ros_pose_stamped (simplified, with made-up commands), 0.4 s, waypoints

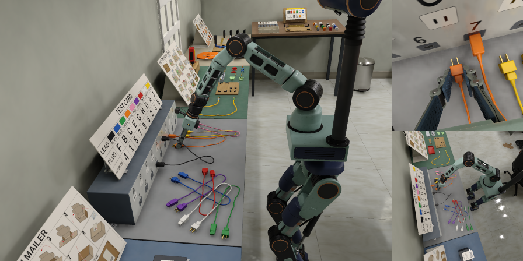R 641 -152 27, 43 1 -90, 3 -100 0, 26. Base. Camera 260 1380 968, 16 -86 -48, -99 -15 -7
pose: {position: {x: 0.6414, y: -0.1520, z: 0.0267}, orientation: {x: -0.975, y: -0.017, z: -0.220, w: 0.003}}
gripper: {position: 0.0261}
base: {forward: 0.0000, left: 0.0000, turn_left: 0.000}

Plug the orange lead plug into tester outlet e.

pose: {position: {x: 0.6242, y: -0.1430, z: 0.1308}, orientation: {x: -0.975, y: -0.013, z: -0.222, w: 0.001}}
gripper: {position: 0.0001}
